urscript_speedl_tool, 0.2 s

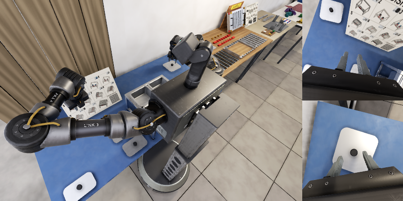R 296 913 1281, 11 95 29, 93 0 -37, 60. L -367 685 477, -24 95 20, 65 0 76, 28. Base. Camera 987, 5 78 62, 100 -7 0

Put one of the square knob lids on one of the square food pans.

speedl(in_tool([-0.002, 0.007, 0.066, -0.01, 0.00, 0.04]), a=5) # right
rq_move(115) # right
speedl(in_tool([0.000, 0.000, 0.000, 0.00, 0.00, 0.00]), a=5) # left
rq_move(189) # left
set_base([0.000, 0.000, 0.00])
